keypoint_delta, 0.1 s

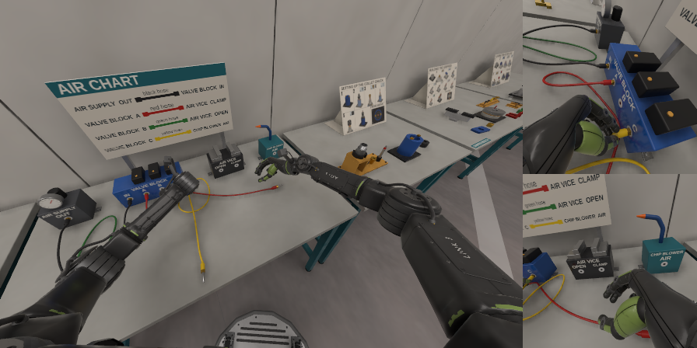R -7 525 522, -69 71 -14, -20 0 98, 28, tips 15 25 124, 24 68 125, 6 68 125, -10 40 66, -22 39 60. L -368 578 492, -13 68 73, 85 -30 43, 0, tips 13 -36 125, 24 -51 125, 6 -51 126, -10 -40 64, -21 -39 57. Base. Camera 629, 0 70 71, 100 0 0

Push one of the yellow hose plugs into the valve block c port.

R500500500501500495499500504t500500500i500500500m500500500r500500499l500500500 L495500512496499499504496503t502488496i499502499m500506498r500500500l500500500 B500500500
